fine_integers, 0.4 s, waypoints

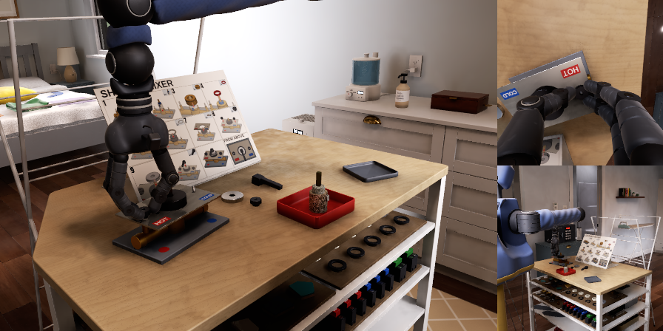R 789 177 90, 2 2 -100, 46 89 3, 12, tips 0 -18 176, 15 15 178, -15 16 177. Camera 233 694 420, 50 -80 -33, -85 -52 -4
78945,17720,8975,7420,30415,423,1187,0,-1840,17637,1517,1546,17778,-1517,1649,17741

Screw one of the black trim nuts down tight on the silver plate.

78889,17796,9085,18004,25493,390,48,0,-501,17077,1517,500,17371,-1517,767,17412
